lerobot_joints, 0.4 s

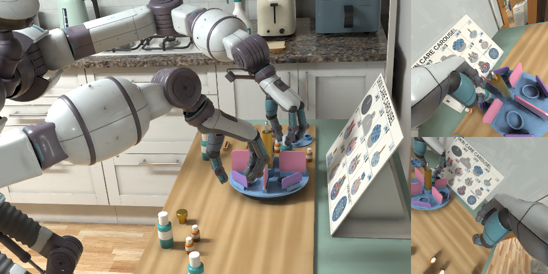R joints 134 61 -91 102 -99 64 -153, 802 -293 213, -1 0 -100, 95 30 -1, 38, tips 21 29 153, 34 87 155, 9 87 155. L joints 134 35 -102 88 81 -49 28, 895 54 136, 3 -2 -100, -86 51 -3, 13, tips 22 -40 153, 34 -72 155, 8 -74 154. Torso joints 326. Base. Camera 963 -1377 821, -18 89 -42, 98 16 -8
{"right_j1.pos": 134.3, "right_j2.pos": 61.0, "right_j3.pos": -90.8, "right_j4.pos": 102.3, "right_j5.pos": -98.9, "right_j6.pos": 63.9, "right_j7.pos": -153.3, "right_grip.pos": 32, "right_thumb_x.pos": 21.5, "right_thumb_y.pos": 28.7, "right_thumb_z.pos": 153.0, "right_index_x.pos": 33.8, "right_index_y.pos": 86.6, "right_index_z.pos": 154.6, "right_middle_x.pos": 9.5, "right_middle_y.pos": 87.0, "right_middle_z.pos": 154.8, "left_j1.pos": 133.7, "left_j2.pos": 34.9, "left_j3.pos": -101.9, "left_j4.pos": 87.6, "left_j5.pos": 81.0, "left_j6.pos": -48.6, "left_j7.pos": 28.1, "left_grip.pos": 11, "left_thumb_x.pos": 21.7, "left_thumb_y.pos": -39.7, "left_thumb_z.pos": 152.9, "left_index_x.pos": 34.1, "left_index_y.pos": -72.2, "left_index_z.pos": 154.9, "left_middle_x.pos": 8.4, "left_middle_y.pos": -73.9, "left_middle_z.pos": 154.3, "t1.pos": 326.5, "forward.pos": 0.0, "left.pos": 0.0, "turn_left.pos": 0.0}

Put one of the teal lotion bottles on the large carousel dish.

{"right_j1.pos": 134.2, "right_j2.pos": 61.0, "right_j3.pos": -90.9, "right_j4.pos": 102.3, "right_j5.pos": -99.0, "right_j6.pos": 63.8, "right_j7.pos": -153.2, "right_grip.pos": 32, "right_thumb_x.pos": 21.6, "right_thumb_y.pos": 28.5, "right_thumb_z.pos": 153.0, "right_index_x.pos": 33.8, "right_index_y.pos": 86.4, "right_index_z.pos": 154.8, "right_middle_x.pos": 9.5, "right_middle_y.pos": 87.1, "right_middle_z.pos": 154.8, "left_j1.pos": 133.3, "left_j2.pos": 34.9, "left_j3.pos": -102.3, "left_j4.pos": 87.6, "left_j5.pos": 80.6, "left_j6.pos": -48.0, "left_j7.pos": 28.4, "left_grip.pos": 0, "left_thumb_x.pos": 22.8, "left_thumb_y.pos": -48.9, "left_thumb_z.pos": 150.6, "left_index_x.pos": 32.7, "left_index_y.pos": -66.5, "left_index_z.pos": 153.0, "left_middle_x.pos": 8.9, "left_middle_y.pos": -69.8, "left_middle_z.pos": 152.3, "t1.pos": 328.1, "forward.pos": 0.1, "left.pos": 0.1, "turn_left.pos": 0.0}
